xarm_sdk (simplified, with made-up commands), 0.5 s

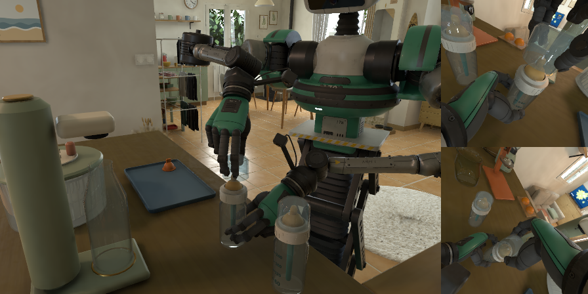R 536 -43 189, 0 0 -100, 96 29 0, 46, tips 15 13 124, 24 75 126, 6 74 125, -10 42 56, -22 42 51. L 531 -42 49, 28 -74 -61, -92 -39 5, 53, tips 15 -13 124, 24 -81 125, 6 -80 125, -10 -43 56, -22 -42 51. Base. Camera 1021 283 429, -76 -57 -32, -60 80 -1
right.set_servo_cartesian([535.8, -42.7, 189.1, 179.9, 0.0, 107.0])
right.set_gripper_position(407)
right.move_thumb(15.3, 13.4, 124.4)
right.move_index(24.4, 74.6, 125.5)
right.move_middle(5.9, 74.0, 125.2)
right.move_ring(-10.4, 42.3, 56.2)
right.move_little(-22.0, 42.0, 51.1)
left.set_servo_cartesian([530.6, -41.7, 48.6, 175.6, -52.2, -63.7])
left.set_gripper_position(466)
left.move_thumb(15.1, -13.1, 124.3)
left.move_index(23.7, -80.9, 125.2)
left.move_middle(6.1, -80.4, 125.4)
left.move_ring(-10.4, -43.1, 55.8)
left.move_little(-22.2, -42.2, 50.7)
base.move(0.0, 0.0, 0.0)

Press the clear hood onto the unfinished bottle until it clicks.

right.set_servo_cartesian([535.8, -45.1, 178.9, 179.9, 0.0, 107.0])
right.set_gripper_position(279)
right.move_thumb(18.2, 50.5, 115.1)
right.move_index(22.1, 55.4, 121.2)
right.move_middle(6.1, 56.7, 119.6)
right.move_ring(-10.6, 42.4, 55.9)
right.move_little(-21.4, 41.2, 50.7)
left.set_servo_cartesian([530.7, -41.8, 48.4, 175.5, -52.3, -63.6])
left.set_gripper_position(333)
left.move_thumb(16.8, -49.0, 115.4)
left.move_index(22.6, -63.3, 122.4)
left.move_middle(6.4, -63.5, 120.7)
left.move_ring(-10.7, -42.6, 55.6)
left.move_little(-21.6, -41.7, 51.1)
base.move(0.1, 0.0, 0.0)
